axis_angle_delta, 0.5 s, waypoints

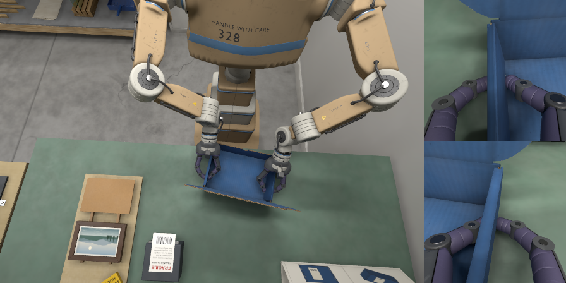R 523 -111 23, 82 -2 -58, -3 -100 0, 3, tips 0 -13 144, 0 6 145. L 558 135 23, 71 -9 -70, -15 -99 -3, 12, tips 0 19 145, 0 -10 144. Base. Camera 623 -84 824, -29 -2 -96, -7 100 1

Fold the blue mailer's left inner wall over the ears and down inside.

right position: 0.0 -0.1 -0.2; rotation: -0.80 -0.48 -0.34 0.5; gripper: 0.0; thumb: 0.0 2.0 -1.0; index: 0.0 -2.6 -1.5
left position: 0.0 0.1 0.2; rotation: -0.99 0.11 0.01 7.9; gripper: 0.0; thumb: 0.0 -0.8 -0.3; index: 0.0 1.0 -0.4
base: 0.0 0.0 0.0
